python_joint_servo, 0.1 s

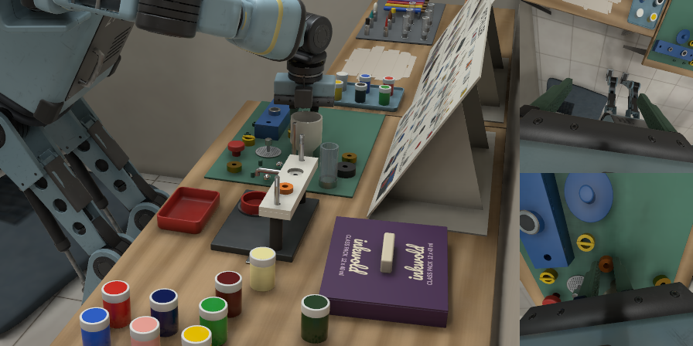R joints 124 32 -112 94 -87 71 -38, 534 -168 25, 0 -1 -100, 99 15 0, 23. L joints 152 54 -81 119 127 -110 74, 353 238 356, 0 0 -100, 0 -100 0, 110. Torso joints 386. Camera 849 -1649 703, -23 86 -45, 96 26 1
right.servo_j([2.160, 0.558, -1.953, 1.639, -1.514, 1.239, -0.663])
right.gripper.move(0.023)
left.servo_j([2.649, 0.936, -1.409, 2.075, 2.210, -1.920, 1.286])
left.gripper.move(0.110)
torso.move(0.386)

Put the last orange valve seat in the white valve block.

right.servo_j([2.168, 0.560, -1.949, 1.643, -1.509, 1.246, -0.662])
right.gripper.move(0.017)
